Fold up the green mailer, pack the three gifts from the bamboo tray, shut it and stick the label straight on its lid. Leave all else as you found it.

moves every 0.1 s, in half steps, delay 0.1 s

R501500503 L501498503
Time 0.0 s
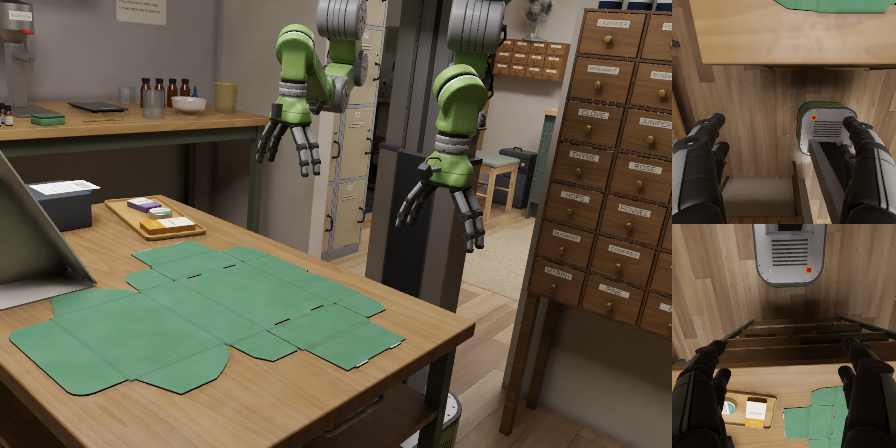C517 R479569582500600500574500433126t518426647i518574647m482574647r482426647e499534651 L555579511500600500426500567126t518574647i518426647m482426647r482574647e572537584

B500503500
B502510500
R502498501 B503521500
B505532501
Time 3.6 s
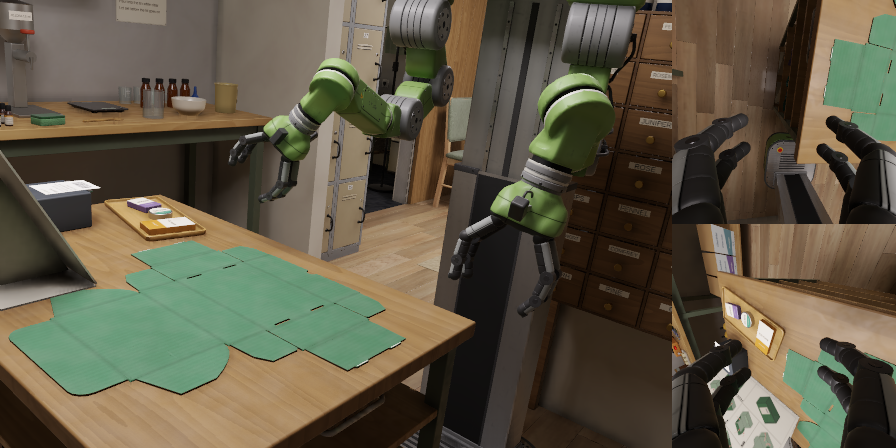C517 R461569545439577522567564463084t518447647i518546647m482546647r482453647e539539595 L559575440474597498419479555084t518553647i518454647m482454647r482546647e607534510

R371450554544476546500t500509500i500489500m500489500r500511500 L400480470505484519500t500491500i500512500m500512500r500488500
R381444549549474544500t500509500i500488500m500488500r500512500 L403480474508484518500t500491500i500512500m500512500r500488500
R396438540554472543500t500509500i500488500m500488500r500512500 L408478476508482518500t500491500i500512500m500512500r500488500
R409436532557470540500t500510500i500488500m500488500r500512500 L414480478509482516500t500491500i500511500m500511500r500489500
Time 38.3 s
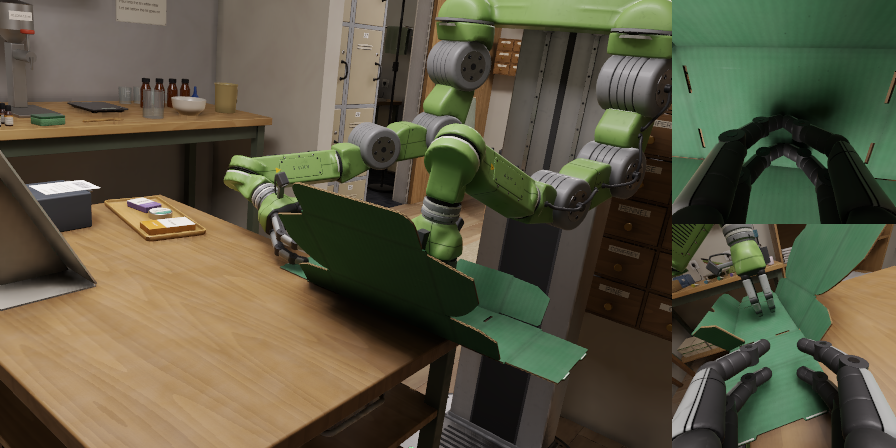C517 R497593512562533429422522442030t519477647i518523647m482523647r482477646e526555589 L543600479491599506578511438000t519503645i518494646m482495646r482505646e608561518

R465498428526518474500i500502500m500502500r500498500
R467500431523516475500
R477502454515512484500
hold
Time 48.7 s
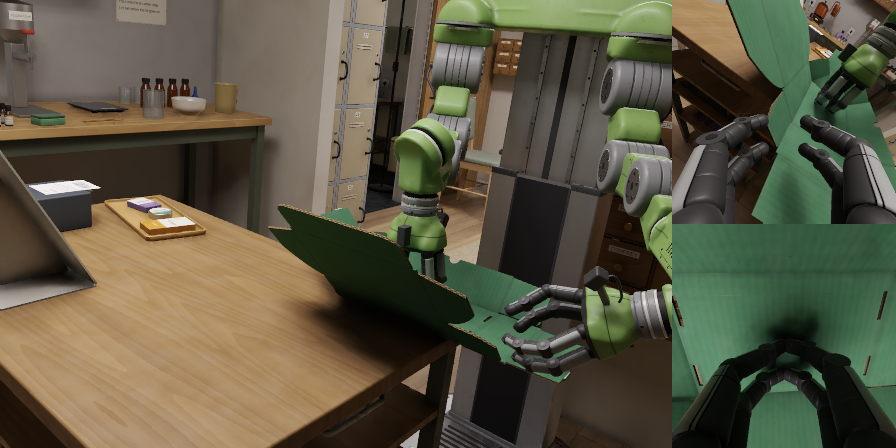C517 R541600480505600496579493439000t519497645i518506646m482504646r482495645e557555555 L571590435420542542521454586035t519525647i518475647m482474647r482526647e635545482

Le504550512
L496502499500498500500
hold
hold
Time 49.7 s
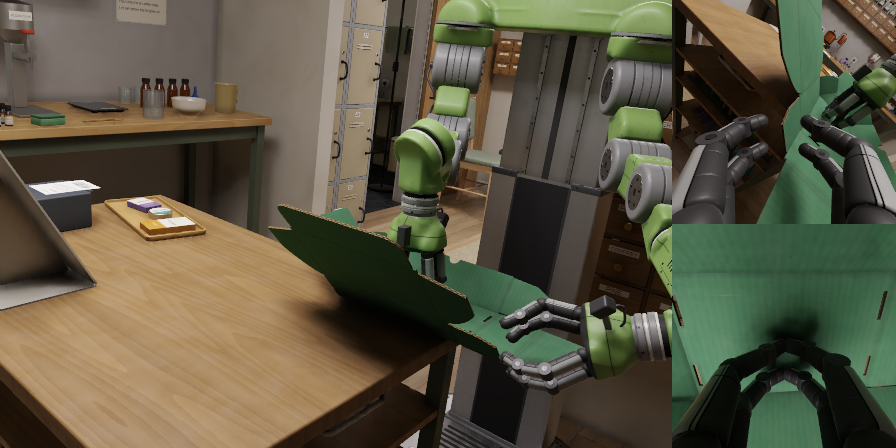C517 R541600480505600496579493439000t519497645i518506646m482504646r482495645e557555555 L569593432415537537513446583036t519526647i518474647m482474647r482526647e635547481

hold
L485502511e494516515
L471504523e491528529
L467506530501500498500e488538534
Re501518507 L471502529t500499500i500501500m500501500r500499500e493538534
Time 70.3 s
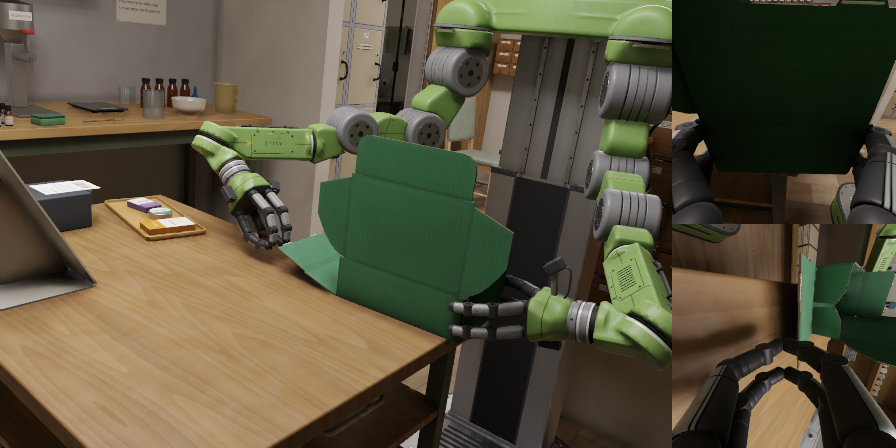C517 R480593519558559444547419464000t519493647i518505647m482506646r482493646e514547585 L564594468420515559559500581126t517581640i518418639m482419641r482581641e635563503

Rr500505498 Li501512505m501547509r501453509
Rm500496498 Li501513505m501547509r501452509
Rt500503499 Li501513505m501547509r501452509
Li501513505m501547509r501453509
Ri500496498 Li501512505m501547509r501453509
R504496501t500501499i500498499m500498499r500502499 Li501512505m501547509r501452509
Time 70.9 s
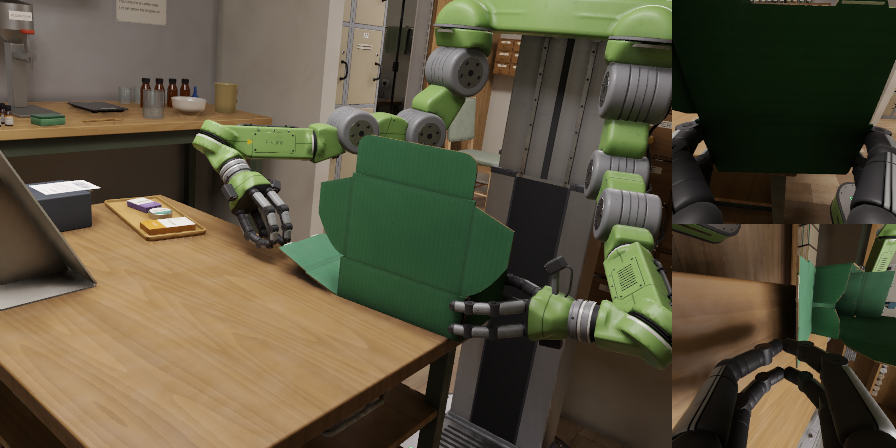C517 R480592519558559444547419464000t519492646i518505647m482506646r482493646e514547586 L564594469420515559559500581126t517581640i518418639m482419641r482581641e635562503

R506492500498500499500t500499499i500503499m500502499r500499499 Li501512506m501547510
R508490501499498497500t500491500i500511500m500510500r500491500 Li501512505m501547509r501452509
R510490502499498497500t500496500i500506500m500505500r500495500 Lm501547509r501453509
R508492501499498497500t500493501i500509501m500508501r500492501 Lm501547509r501453509
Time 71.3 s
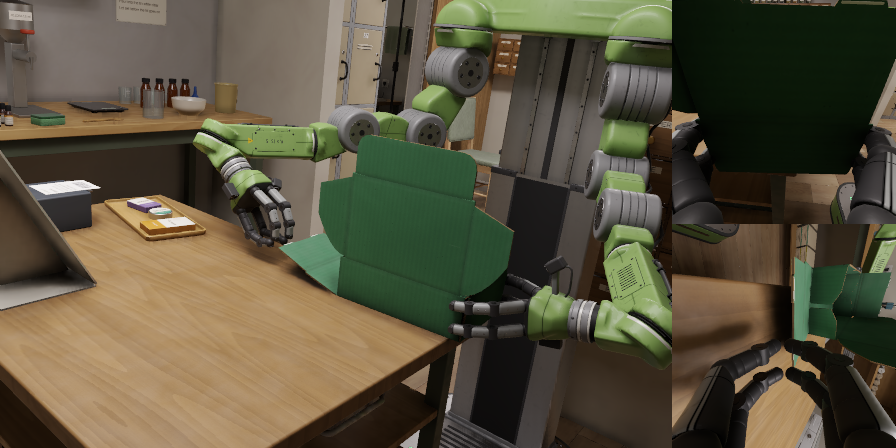C517 R481591519559558444547419465007t519487646i518511646m482511646r482489646e514546586 L564593469420515559559500581126t517581640i518417639m482419641r482581641e635562503

R508492501i500505500 Lm501547509r501452509
R508490501499498497500t500492500i500509500m500509500r500491500 Lm501547509r501452509
R508490501t500498500i500503500m500503500r500497500 Lt500492503m501547509r501452509
R516496493496500499500t500494500i500506500m500506500r500494500 Lm501547509r501453509
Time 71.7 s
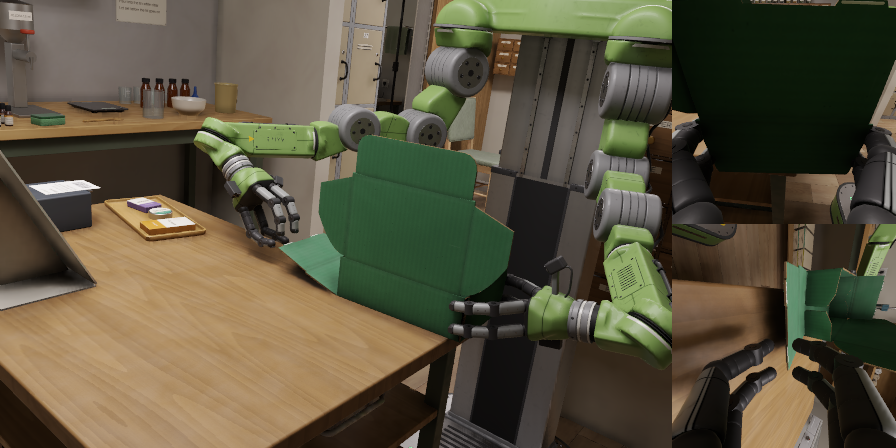C517 R482589519561557444546418466022t519481647i518519647m482518646r482482647e515546586 L564594469420515559559500580126t517581640i518417639m482419641r482581641e635562503

R527502487498500499500t500496500 Lm501547509r501453509
R539508477t500497500i500503500 L504498501m501547509r501453509
R548512467 Li501513506m501547510
R551514464 Li501513506m501547510
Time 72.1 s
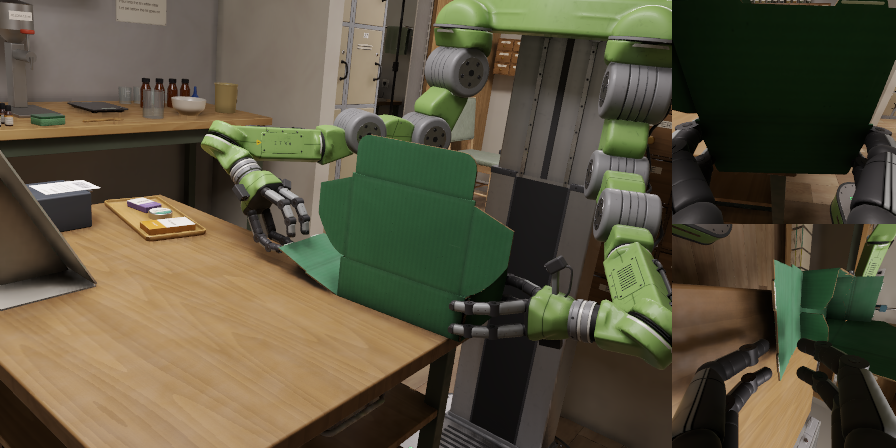C517 R488590516561556444545417467030t519477647i518523647m482523647r482477647e518547585 L565593469420515559559500580126t517581640i518417639m482419641r482581641e635562503

R548510467 Lm501547509r501452509
R535498477 Lm501547509r501452509
R522484487 Lm501547509
R511476494 Lm501547509
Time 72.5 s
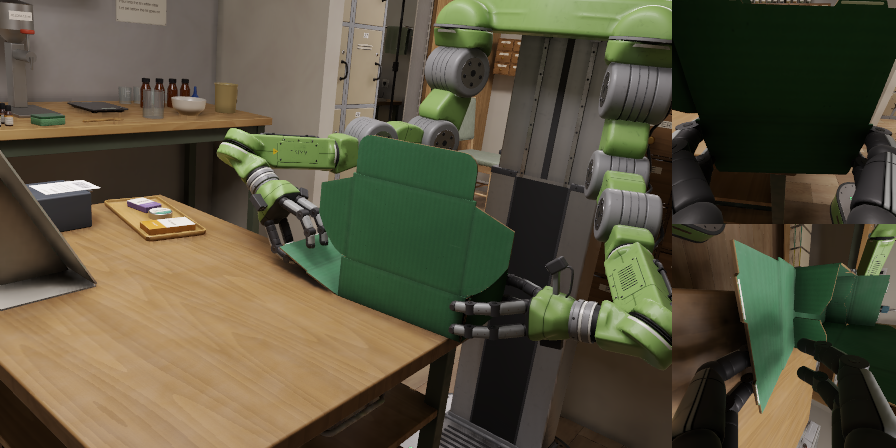C517 R496592509561556444545417466030t519477647i518523647m482523647r482477647e525552584 L565593468420515559559500581126t517581640i518417639m482419641r482581641e635562503

R510472496 Lm501547509
R520460489503500503500 Lm501547509
R529446481505500509500 Li501513506m501547510
R536444476508500512500 Li501513506m501547510
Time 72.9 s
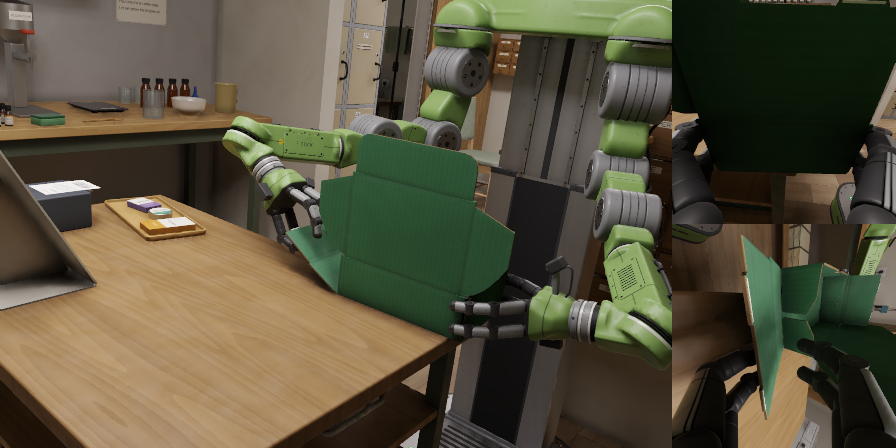C517 R499585507560558445547419465030t519477647i518523647m482523647r482477647e527550583 L565593469420515559559500581126t517581640i518417639m482419641r482581641e635562503

R541450473508498512500 Lm501547509
R538462474507498509500 Lm501547509
R530472480504500506500 Lm501547509
R498496506499500497500 Lm501547509
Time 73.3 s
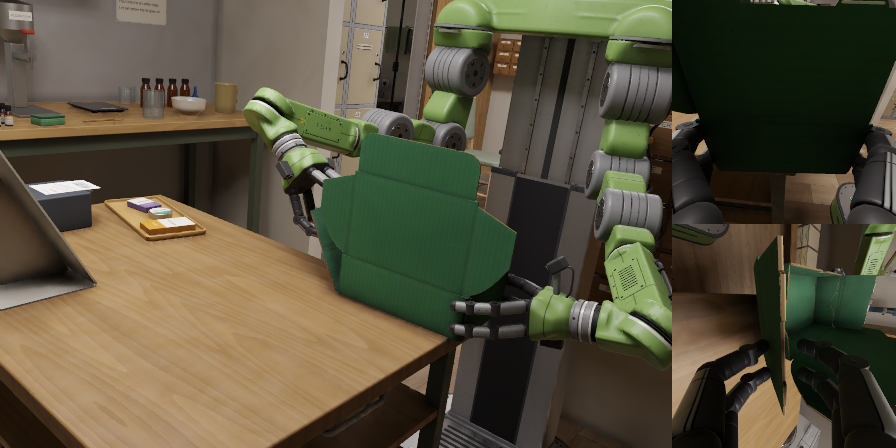C517 R507576502555565448553425461030t519476647i518523647m482523647r482477647e532546581 L565593468420515559559500581126t517581640i518417639m482419641r482581641e635562503

R459518533493500491500 Lm501547509
R437534550489500485500 Lm501547509
R434538551489500485500t500503500i500498500m500498500r500503500 Lm501547509
R436524546494500489500t500505498i500494498m500494498r500507498 Lm501547509
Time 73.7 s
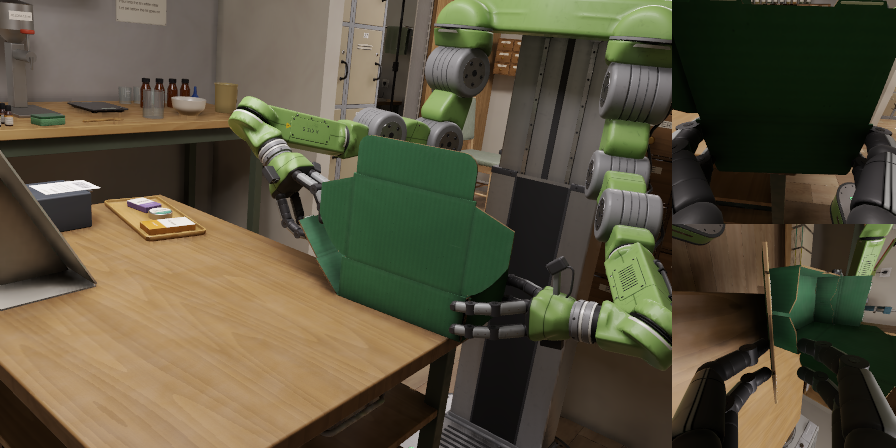C517 R499580508560559445547419465030t519477647i518523647m482523647r482477647e528546583 L565593468420515559559500581126t517580640i518417639m482419641r482581641e635562503

R439508538498498495500t500513495i500481493m500481493r500519493 Lm501547509
R443496535t500503500i500497500m500497500r500503500 Lm501547509
R445492534t500502500i500496499m500496499r500504499 Lm501547509
R463492522t500509497i500487495m500487495r500514495 Lm501547509
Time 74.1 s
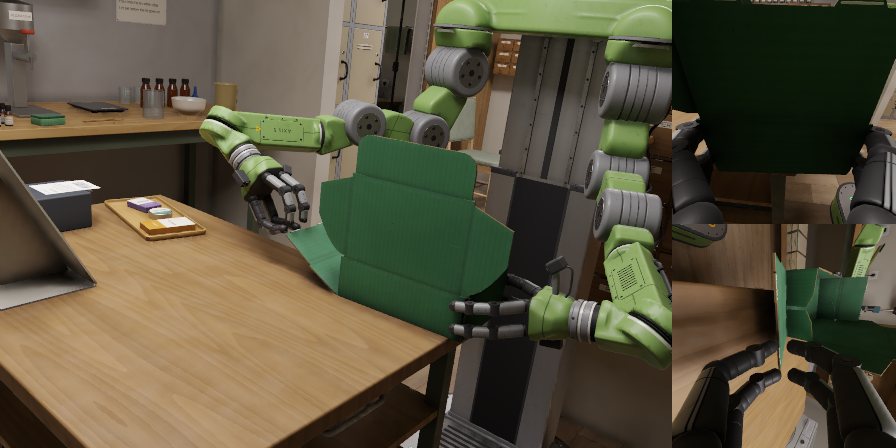C517 R486582515563555445544417467012t519485645i518513644m482513644r482487644e517542584 L565593469420515559559500581126t517580640i518417639m482419641r482581641e635562503

Rt500498501i500502501m500502501r500498501 Lm501547509
Rt500504499i500494499m500495499r500506499 Lm501547509
R504498501t500494503i500511505m500510504r500490504 Lm501547509
R504502501t500496502m500507503 Lt501494503i501511505m501543509r501456509
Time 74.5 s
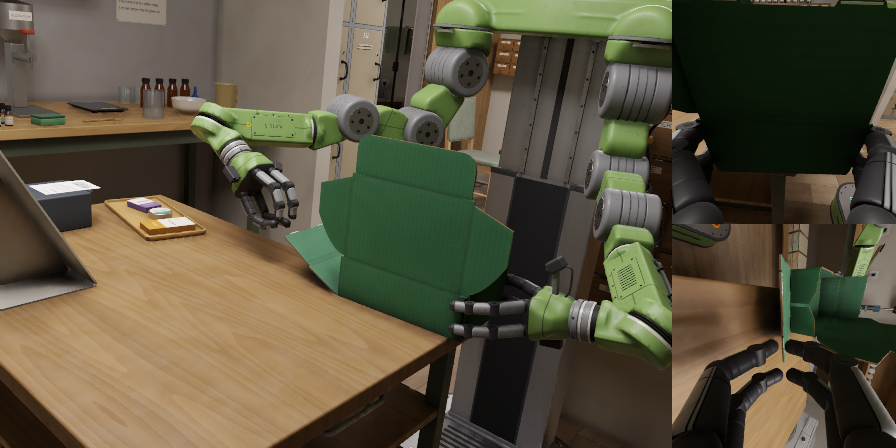C517 R482581517562555445545417467004t519488644i518508643m482509643r482492644e513540584 L565593469420515559559500581126t517580640i518417639m482419641r482581641e635562503

R500524506e496524500 Lt501496502i501509504m501538509r500462509e499498497
R498550510499500497500 Lt501497502i500507503m501534509r500466509
R504554506 Lt500498502i500505503m501531509r500469509
R512540496498502499500 Lm501529509r500471509
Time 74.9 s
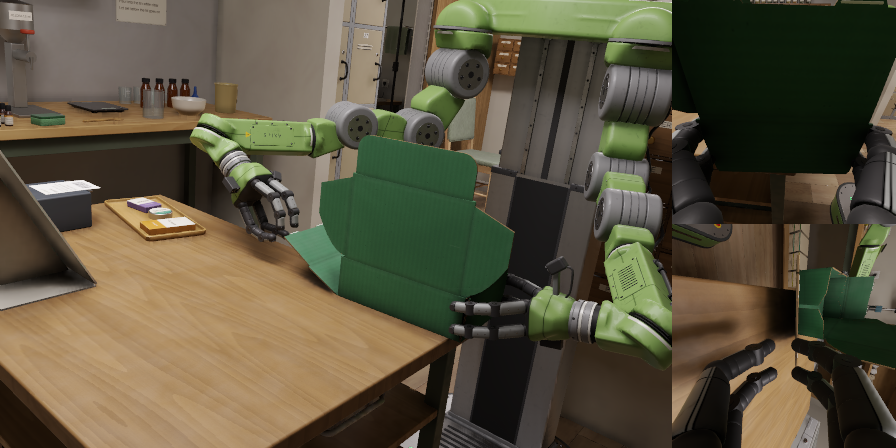C517 R482588518563554445544416467017t519483646i518516647m482516646r482484646e513544584 L565593469420515559559500581126t518582640i518417639m482418641r482581641e635562503

R522526487 Lt500498501i500504502m501527509r500472509
R531514482i500501500m500501500r500499500 Lm501526509r500473509
R538488474496500499500 Li500504502
R544462470495502496500t500498500i500503500m500503500r500497500 Lt500498501m501526508r501474508
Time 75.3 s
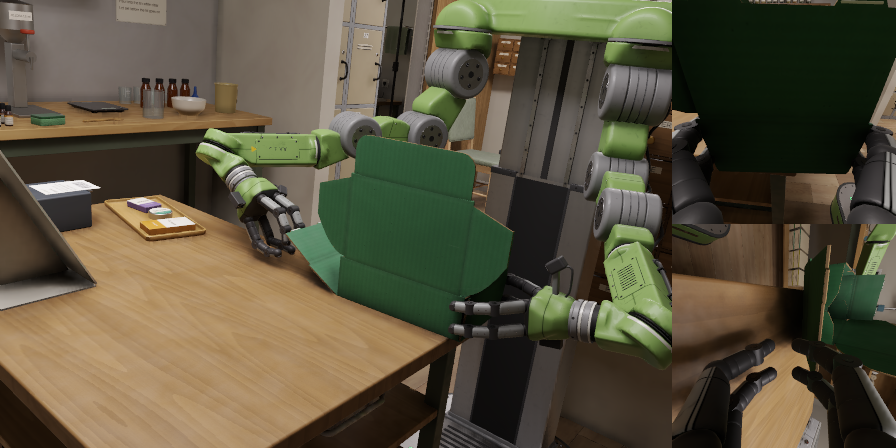C517 R487593515563554444543416467018t519483646i518517647m482517646r482483646e516549584 L565593469420515559559500581126t518583640i518415638m482418641r482582641e635562503

R547450469495504496500t500496500i500505500m500504500r500496500 Li501504502m501525508
R547454469497504501500t500498500m500502500r500498500 Lm501525508r501475508
R541464473500504506500t500495500i500508500m500505500r500495500 Lm501525508
R535472477501504507500t500498500i500506500m500503500r500498500 Lm501525508r501475508
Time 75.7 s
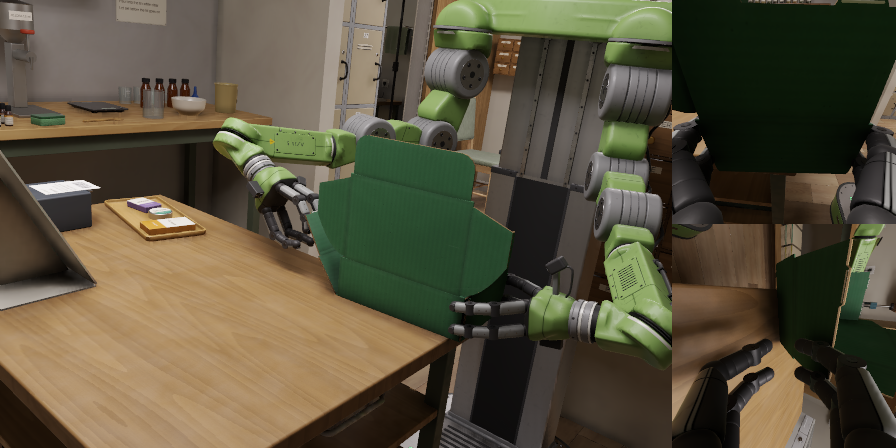C517 R496584508561553441542415469025t519480646i518521647m482520646r482480647e523550584 L565593469420515559559500580126t518583639i518415638m482418640r482582641e635562503

R531480482503504508500t500493500i500510500m500507500r500493500 Li501504502m501525508r501475508
R529484481503504510500t500498500i500506500m500503500r500497500 Li501504502m501524508r501475508
R528484483504504510500t500493500i500510499m500507500r500493500 Li501504502m501524508r501475508
R528486483504504510500t500497500i500506500m500503500r500497500 Li501504502m501524508r501475508
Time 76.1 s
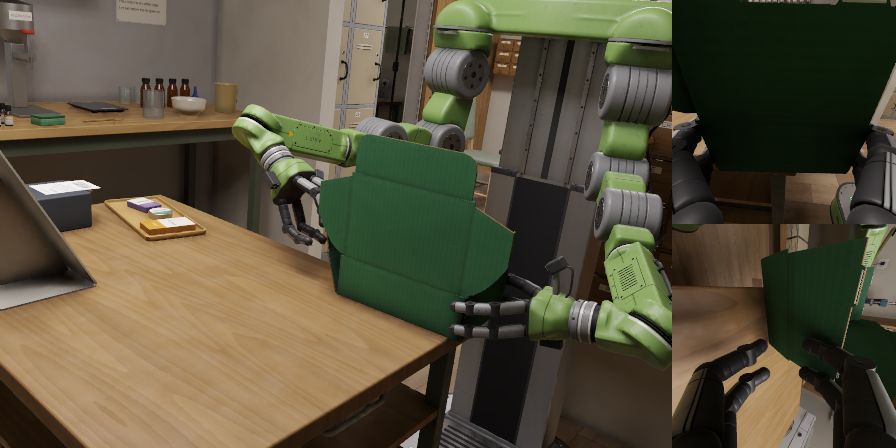C517 R502580504556558440547419465038t519475647i518529646m482525646r482475647e530551584 L565593468421515559559500580126t518583639i518415638m482418640r482582641e635562503

R526490483505502509500t500493500i500510500m500507500r500493500 Li501504502m501524508r501475508
R526494483503500508500t500497500i500506500m500503500r500497500 Li501504502m501524508r501475508
R525494482505500509500t500494500i500509500m500507500r500493500 Li501504502m501524508r501475508
R526496483506500507500t500497500i500505500m500503500r500497500 Li501504502m501524508r501475508
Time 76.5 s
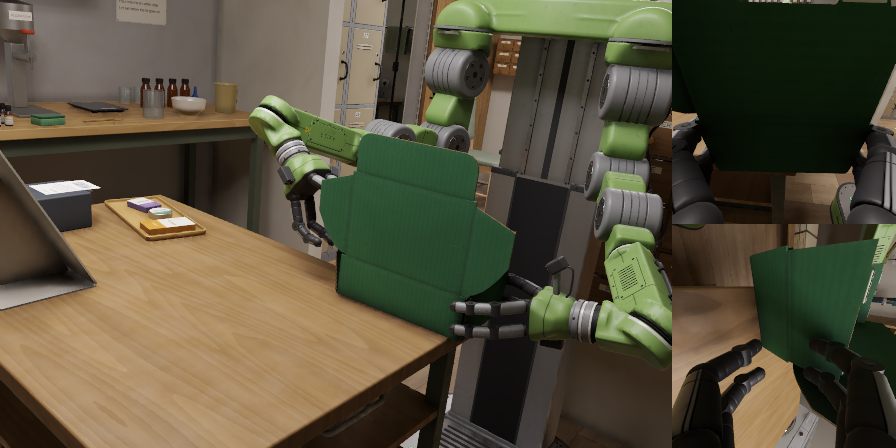C517 R507579500551563442552423462052t519468647i518536646m482531646r482469647e535552583 L565593468420515559559500581126t518583639i518415638m482418640r482582641e635562503

R532500479506500507500t500495500i500508500m500506500r500494500 Li501504502m501524508r501476508
R540510475506500507500t500498500i500505500m500503500r500497500 Li501504502m501524508r501476508
R541516473m500502500 Li501504502m501524508r501475508
R536520476501500503500t500501500i500502501m500499500r500501500 Li501503502m501524508r501475508
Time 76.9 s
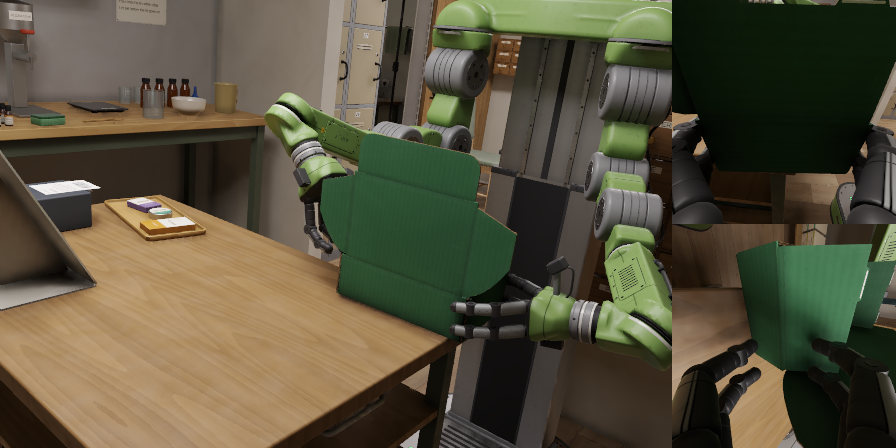C517 R513580495548568445555428458059t519464647i518539646m482536646r482464647e539553581 L565594468420515559559500581126t518583639i518415638m482418640r482582641e635562503

R524518484508500512500t500502500i500498501m500497500r500503500 Li501503502m501524508r501475508
R516514491518500525500t500506499i500491500m500491499r500509499 Li501504502m501524508r501476508
R513508494523500533500t500510498i500484498m500485497r500515497 Li501504502m501524508r501476508
R513508494524500536500t500511498i500482498m500484497r500516497 Li501504502m501524508r501476508
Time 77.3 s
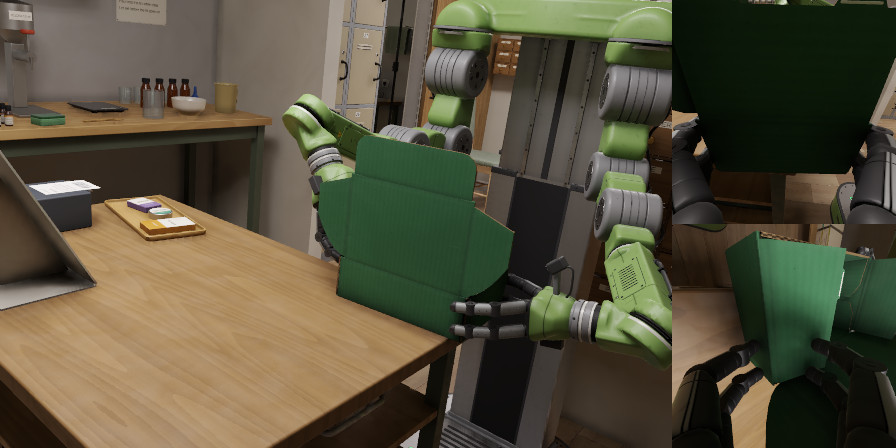C517 R518583492540577451563438453053t519468646i518537646m482531646r482469646e542554579 L565593468420515559559500581126t518583639i518415638m482417640r482582641e635562503

R510510496523502535500t500498501i500498501m500504501r500496501 Li501504502m501524508r501476508
R510510496523502535500t500497502i500501502m500508503 Li501504502m501524508r501476508
R510514497521502534500i500503502m500509502r500491502 Li501504502m501524508r501476508
R507516499518502535500t500500501i500500501m500502501r500498501 Lt499498501i501504502m501524508r501476508
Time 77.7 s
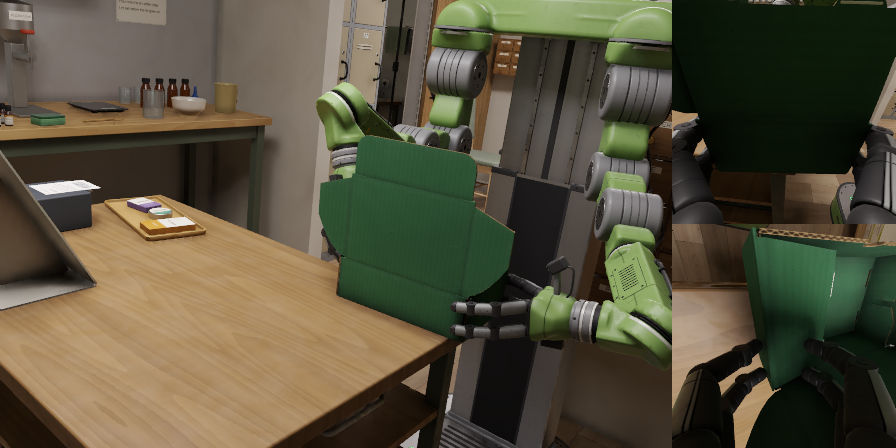C517 R519586491518592465575464444046t519468647i518531647m482529647r482470646e547553575 L565593468420515559559500581126t518583640i518415638m482417640r482582641e635562503

R504520500517502537500t500502500r500501500 Li501504502m501524508r501476508
R504520501514502540500t500504499i500499500m500498500r500503500 Li501504502m501524508r501476508
R503518503504502538500i500496499m500497499r500503499 Lt500498501i501504502m501524508r501476508
R501514507496502537500t500507498i500490498m500491498r500509498 Li501504502m501524508r501476508
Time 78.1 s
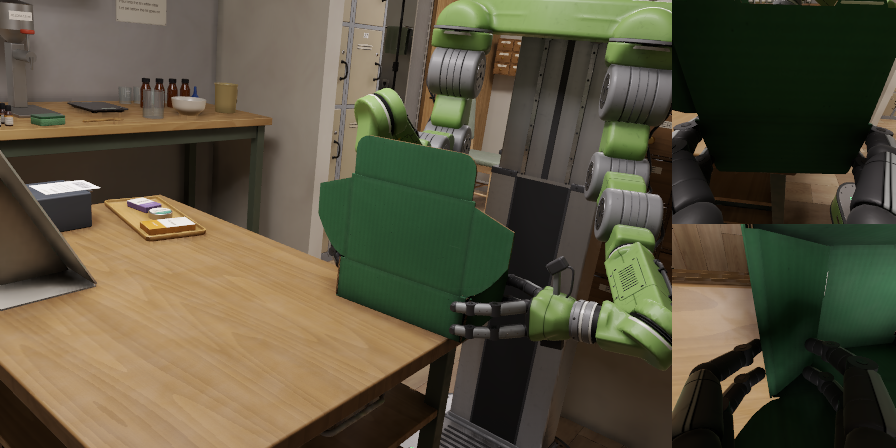C517 R519590491493596475580490441044t519471647i518531647m482529647r482470647e553555572 L565594468420515559559500581126t517583639i518415638m482417640r482582641e635562503

R500512511488500536500 Li501504502m501524508r501476508
R497508512483498536500 Li501504502m501524508r501476508
R497508512479498537500t500505499i500490498m500494499r500506499 Li501504502m501524508r501476508
R496508511476498538500t500505499i500490498m500494499r500507499 Li501504502m501524508r501476508
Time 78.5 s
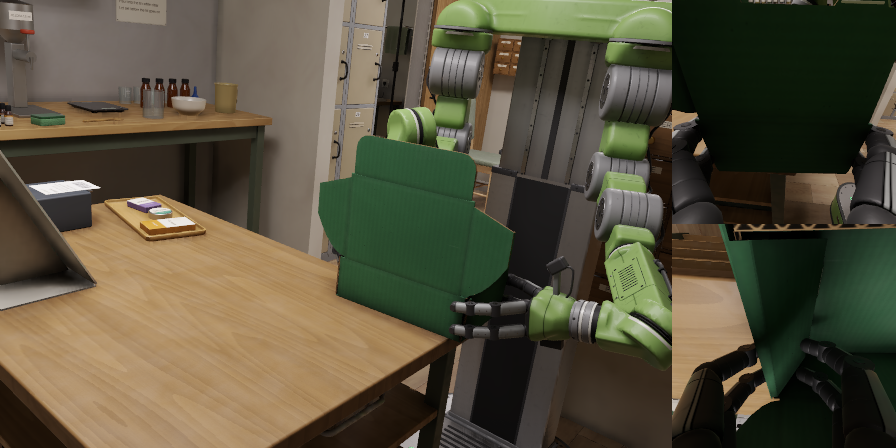C517 R518592492469589466580505441033t519477645i518526646m482521645r482476645e561564579 L565593468420515559559500581126t517583639i518415638m482417640r482582641e635562503

R497508512469496539500t500504500 Li501504502m501524508r501476508
R498504510464494542500t500505500i500491499m500495499r500507499 Li501504502m501524508r501476508
R498502510465492540500t500505499i500491498m500494498r500508498 Li501504502m501524508r501476508
R496502509469494533500t500505499i500489498m500494498r500510497 Li501504502m501524508r501476508
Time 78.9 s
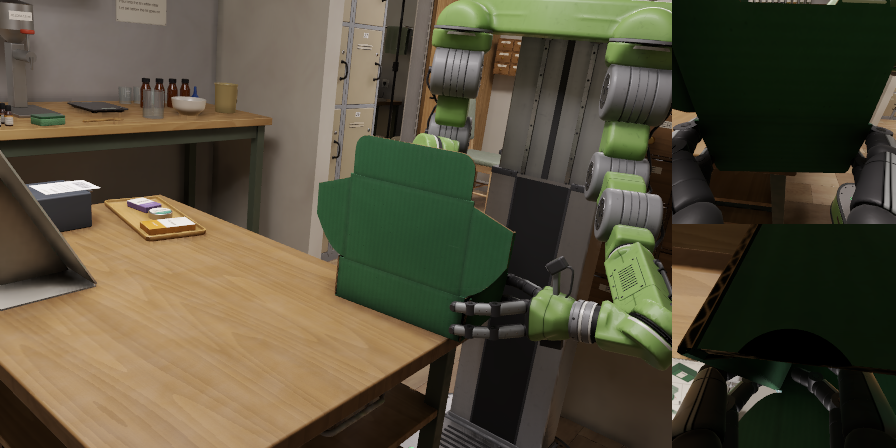C517 R518592493449568448579514441023t519482645i518521645m482515644r482480646e568575594 L565593468420515558559500581126t517583640i518415638m482417640r482581641e635562503

R494502509480496522500i500487496m500494498r500511496 Li501504502m501524508r501476508
Rt500505499i500484496m500495499r500513496 Li501504503m501525509r501476508
R494502504t500505498i500482495m500496499r500514495 Li501504503m501525509r501476508
R494500504t500505498m500496499r500515495 L502498501i501504503m501525509r501476508
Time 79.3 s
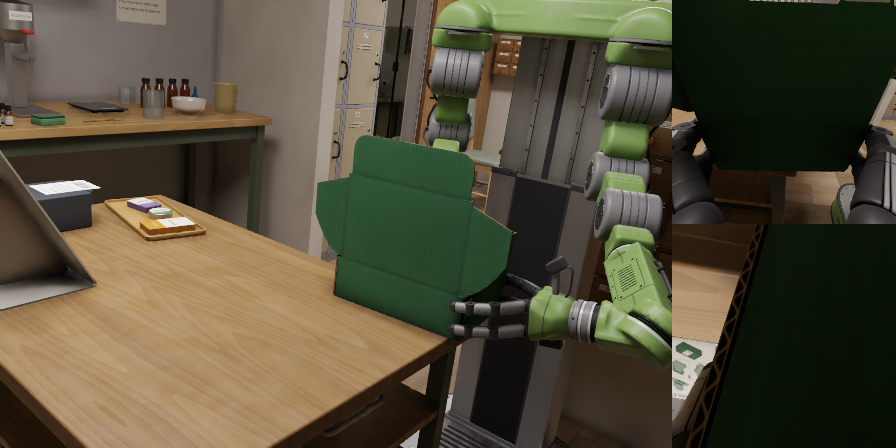C517 R517592494443555439579517441022t519484645i518522645m482508642r482480646e570580603 L564594469420515558559500581126t517583640i518414638m482417640r482581641e635563503

Rt500506497i500481494m500496498r500516493 Li501505503m501525509r501476508
Li501505503m501525509r501477508
Li501506503m501525509r501477508
Li501505503m501525509r501477508
Li501505503m501525509r501476508
Rt500505498 Li501505503m501525509r501477508
Li501505503m501525509r501477508
Li501505502m501524508r501478507
Rt500507497i500476491m500495498r500518492 Lt500499500i501504502m501523508r501478507
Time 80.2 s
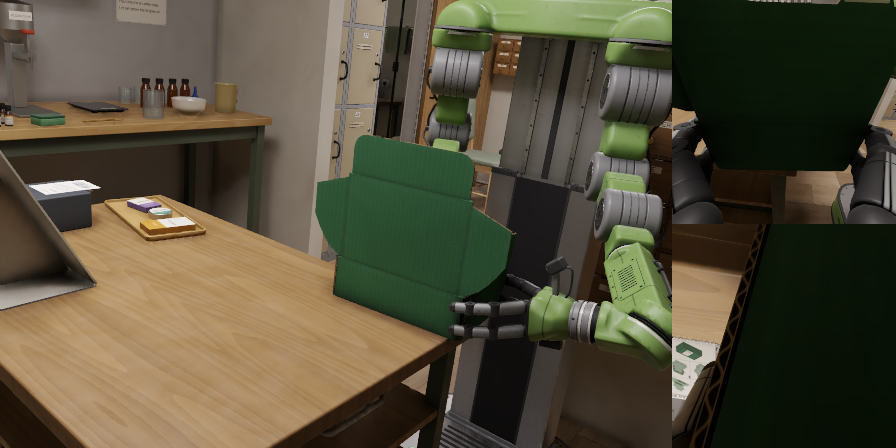C517 R517592494443555439579516441021t519485644i518523645m482507641r482481646e570580603 L564594469420515558559500581126t517583640i518413638m482417640r482581642e635563504

R497500503t500511495i500470487m500490495r500524489 Li501504502m501522508r501479507
Ri500470487m500489495 Li501504502m501524508r501478507
R497498503r500525488 Lt500499501i501505502m501525508r501477507
Li501505502m501525508r501477507
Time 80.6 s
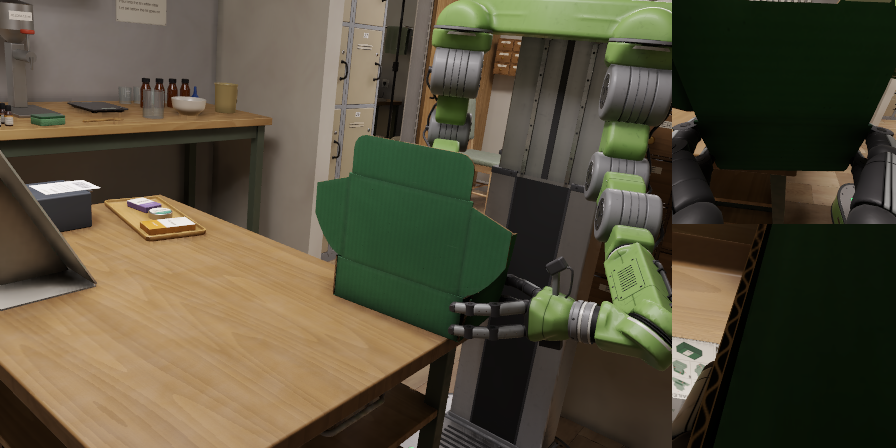C517 R517592494443555439579516441018t519486644i518520645m482506641r482481645e570580603 L565594469420515558559500581126t517583639i518414638m482417640r482581641e635563504

Ri500475489 Li501505503m501525508r501476508
Ri500478490m500490495 Li501504502m501524508r501476508
R499498502i500482491 Li501504502m501524508r501476508
Ri500487494m500489495r500521490 Li501504502m501524508r501476508
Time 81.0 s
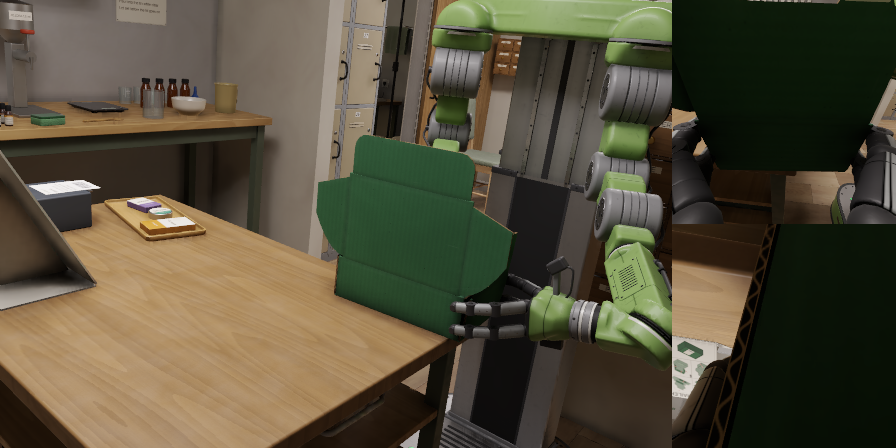C517 R517592494442555439579517441005t519489642i518510642m482505640r482485644e570580603 L565593468420515558559500581126t517584639i518415638m482418641r482582641e635562503

Li501504502m501524508r501476508
Li501504502m501524508r501476508
R497498501t500506498i500489495m500491496r500519491e500486500 L497498501i501503502m501523508r501476508e497486492
R481498494t500504498i500491496m500493497r500517492e500484500 L481498494i501503502m501522508r501478508e487496484
R458498485t500503499i500492497m500494498r500516493 L458498485t501499500i501502501m501519507r501481507
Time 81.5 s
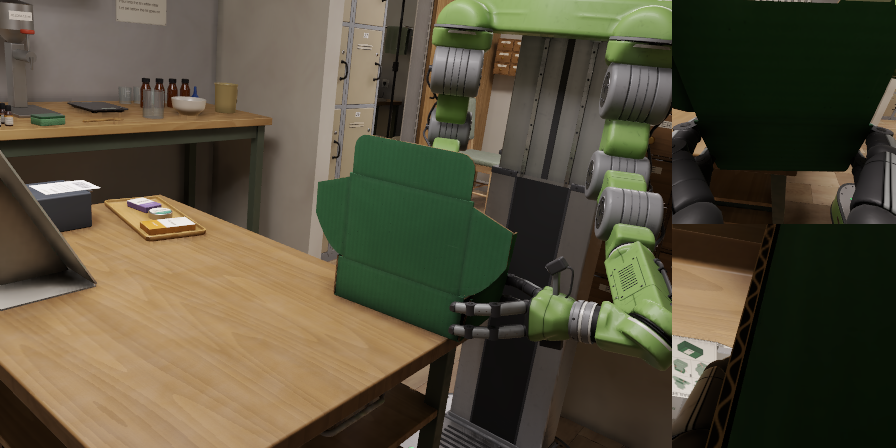C517 R516591494442555439579517441005t519489643i518510642m482505640r482485644e570580603 L564593468420515558559500581126t517584639i518414638m482417640r482582641e635562503

R446502478t500502499i500493497m500495498r500515493 L445502480t501501500i501500501m501515506r501485506
R445498476i500494498r500514494 L444498478i501499500m500512505r500488505
R464512488500498500500t500502499m500495498 L465498486t500501500
R484522496i500495498m500496498r500513494 L486496497t501498501i500504503m500506503r500494503
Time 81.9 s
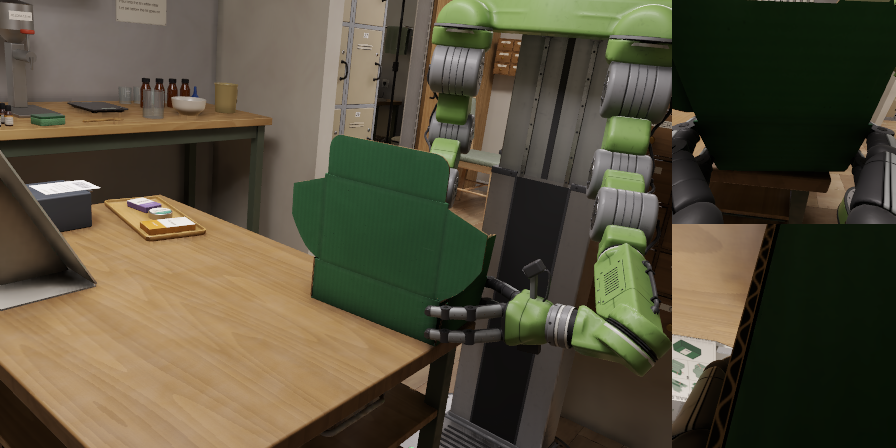C517 R505592489442555440579517441006t519489643i518511643m482506640r482485644e568577598 L554594464420515559559500580126t518585639i518412637m482416640r482582641e629561497

R499532504500496500500t500501500m500496499 L500496504t501500500i500502501m500504502r500497501
R499542504i500496499r500513495 Lt500501499i500500501m500503501r500498500
R499540504 Lt500503499i500499499m500502501r500499500
R499536504504498500500t500502499i500495498m500499500r500509497 Lt500501499
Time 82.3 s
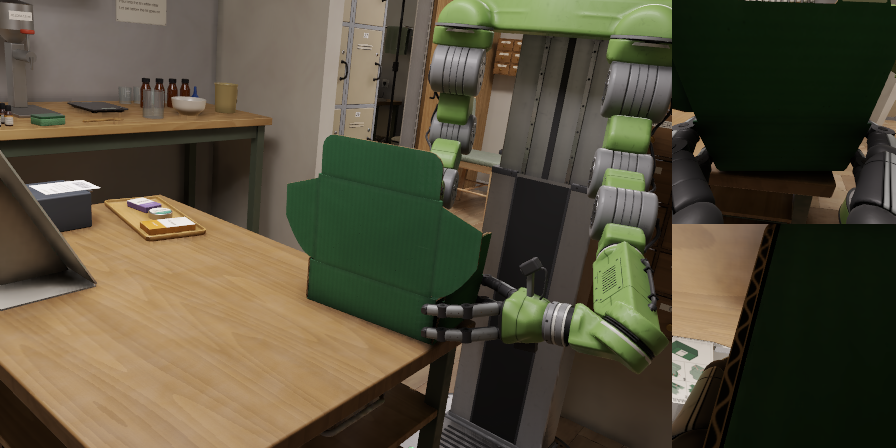C517 R505594488443554438580516442006t519488643i518511643m482505641r482484644e567578597 L554593464420515558559500581126t518585639i518411637m482415639r482583640e628560496

Rt500501500i500498499r500504499 Lt500497501i500505502m500507503r500494503
Rt500499500i500501500m500501500r500501500 Lt500501500i500503502m500497499r500505498
R499532504r500500499 Li500502502m500496498
R498530506r500501500 Li500501502m500495498r500505497
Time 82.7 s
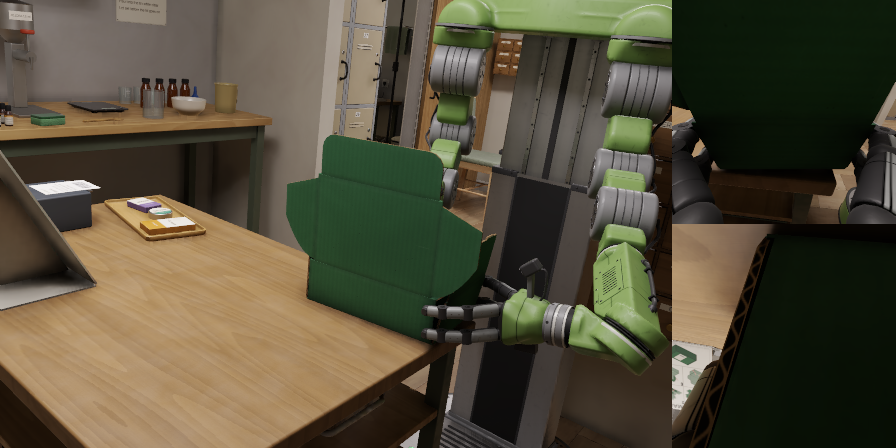C517 R505596488444557440579518442008t519487644i518511642m482506641r482482645e567578596 L554593463420515558559500581126t518587638i518412637m482415639r482586639e628560496

R498528506 Li500502502m500498499r500502499
R498522506 Lm500501500r500499500
R498508506r500503499 Li500503502m500501500
R496494505 Li500503502
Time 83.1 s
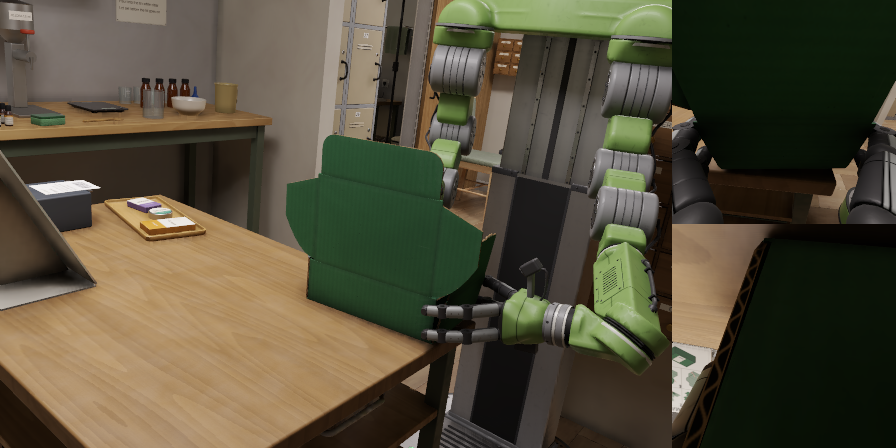C517 R505596488444558441580518442009t519487644i518512643m482506641r482481645e566577595 L554593463420515558559500581126t518588638i518411638m482413638r482588638e628560496

R496492505t500501499r500504498
R500492504t500502499
Rr500505498 Lr500501500
Lt500498501
